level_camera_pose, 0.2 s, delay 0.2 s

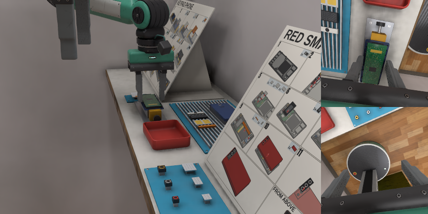R -125 99 576, 0 100 0, 2 0 -100, 110. L -25 302 952, 0 100 1, -98 0 -21, 47. Camera 356, 0 33 94, 100 0 0
R469525394500600500502500400110 L494576488500600501402500479047

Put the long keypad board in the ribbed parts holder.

L494577488
